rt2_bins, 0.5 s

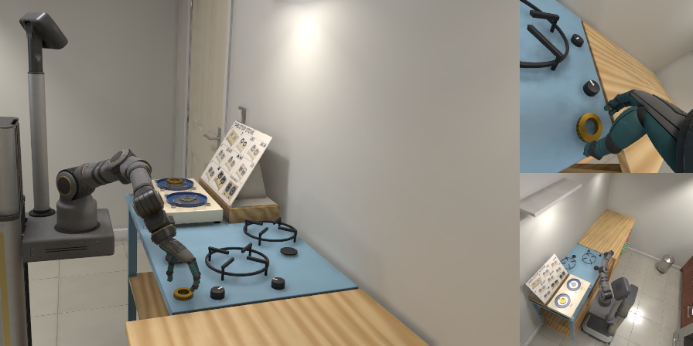R 301 -581 41, -1 0 -100, 64 -76 -1, 64, tips 13 1 105, 18 77 105, 4 77 105. Base. Camera 52 -1647 605, 37 90 -24, 93 -36 7

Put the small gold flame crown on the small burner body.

0 128 129 128 128 128 128 54 128 128 128 128 128 128 128 128 128 128 128 128
